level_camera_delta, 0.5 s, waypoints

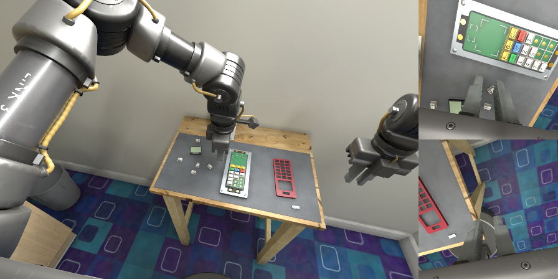R 379 431 259, 0 100 0, 96 0 -29, 18. L 38 484 381, 0 100 0, -16 0 -99, 18. Base. Camera 541, 0 73 68, 100 0 0

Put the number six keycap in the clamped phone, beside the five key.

R500500500 L432519591500489500500 B500500500
